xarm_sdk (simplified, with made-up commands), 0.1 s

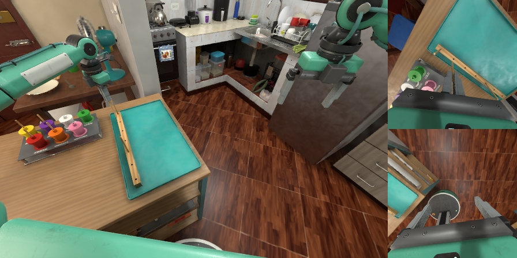R 522 -247 325, 0 0 -100, 0 -100 0, 110. L 648 465 183, 0 0 -100, -46 -89 0, 5. Base. Camera 135 11 578, 68 9 -72, 13 -99 0
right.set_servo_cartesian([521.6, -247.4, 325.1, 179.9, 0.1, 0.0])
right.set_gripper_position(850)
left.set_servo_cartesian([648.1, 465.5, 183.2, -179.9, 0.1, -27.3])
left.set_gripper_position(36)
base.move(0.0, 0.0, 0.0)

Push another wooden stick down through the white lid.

right.set_servo_cartesian([521.5, -247.7, 324.8, 180.0, 0.2, 0.0])
left.set_servo_cartesian([639.7, 499.7, 223.2, -180.0, 0.2, -27.3])
left.set_gripper_position(0)
base.move(0.0, -0.1, 0.0)
